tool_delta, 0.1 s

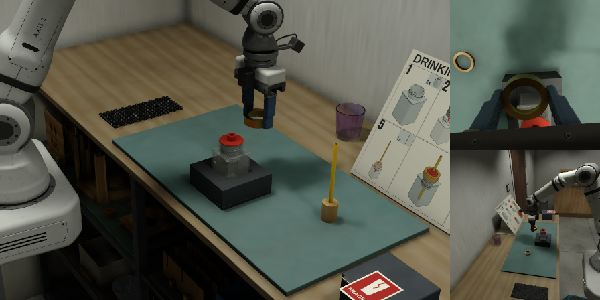R 81 697 1398, 0 100 0, 58 0 -82, 57. Camera 853, 1 49 87, 100 -2 0

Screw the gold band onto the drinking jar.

R456507472500500500490
